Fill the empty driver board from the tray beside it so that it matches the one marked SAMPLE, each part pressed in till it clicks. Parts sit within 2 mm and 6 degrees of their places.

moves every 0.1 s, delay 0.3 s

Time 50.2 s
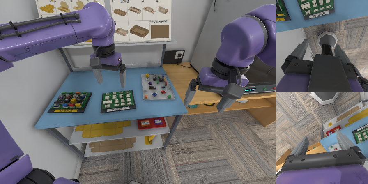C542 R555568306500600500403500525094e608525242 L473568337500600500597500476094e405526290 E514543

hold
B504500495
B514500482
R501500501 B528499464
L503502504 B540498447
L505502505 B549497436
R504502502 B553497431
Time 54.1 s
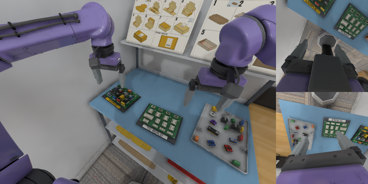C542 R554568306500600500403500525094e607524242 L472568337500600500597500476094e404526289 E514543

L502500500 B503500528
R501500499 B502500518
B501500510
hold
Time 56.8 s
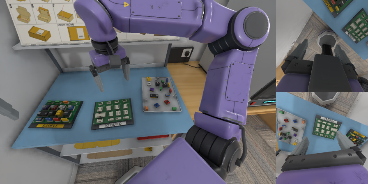C547 R478566322500600500418500443094e561523321 L401566281500600500582500557094e392525198 E465548

R503500503500502500474
R507502506500505500500
R516513514500508500500
R524526521500510500500
R531537528500511500500
R534543531500512500500
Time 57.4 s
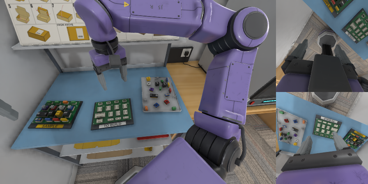C547 R479566323500600500416500445068e563524321 L401566281500600500582500557094e392525198 E465548

R535545532500513500500
R535545531500513500500
R535545531500512500500
R536545531500512500500
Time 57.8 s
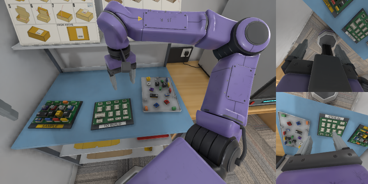C547 R488578332500600500410500456068e573532324 L401566281500600500582500557094e392525198 E465548

R536546532501512499500
R536546531501512499500
R535545531501512499500
R535545531500512500500
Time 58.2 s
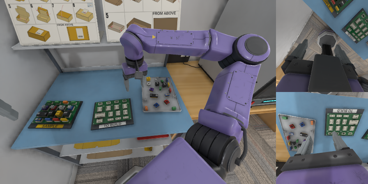C547 R500592342499600499405499469068e583543325 L401566281500600500582500557094e392525198 E465548

R535545531500513500500
R536546532500513500500
R535546532500513499500
R535545531501512499500
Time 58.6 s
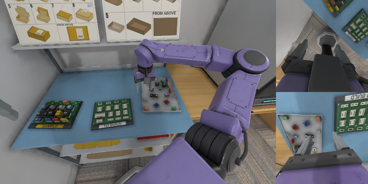C547 R511607352500600500402500482068e591553324 L401566281500600500582500557094e392525198 E465548

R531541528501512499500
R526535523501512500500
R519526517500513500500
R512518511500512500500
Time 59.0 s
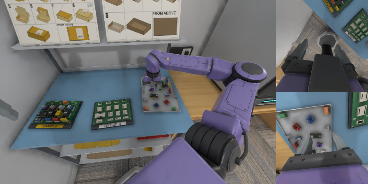C547 R522622362500600499400500496068e597563322 L401566281500600500582500557094e392525198 E465548

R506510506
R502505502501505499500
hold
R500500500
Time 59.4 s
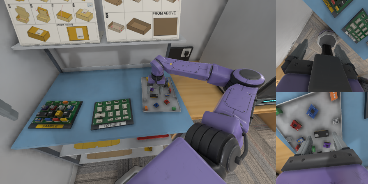C547 R528630367499600499400500509068e598566321 L401566281500600500582500557094e392525198 E465548

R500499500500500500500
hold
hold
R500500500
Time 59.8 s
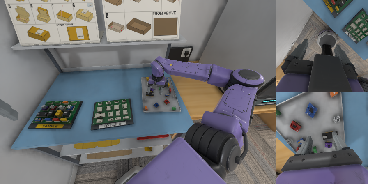C547 R529631367500600500401500512068e598566321 L401566281500600500582500557094e392525198 E465548

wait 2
R497497502
R493495504
R487496507
R483500508500499500500
R483503508
R485503507
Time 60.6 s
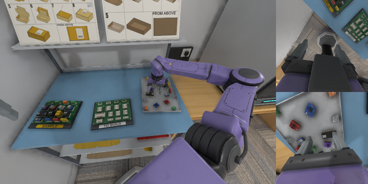C547 R527630368500600500401500512068e596563323 L401566281500600500582500557094e392525198 E465548

R491502505
hold
hold
hold
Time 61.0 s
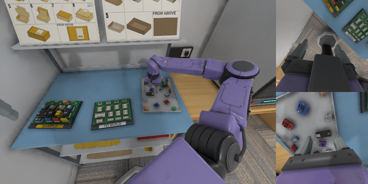C547 R522631371500600500401500511068e591559326 L401566281500600500582500557094e392525198 E465548

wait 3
R500506499
R499512499
R500517499
R500518500
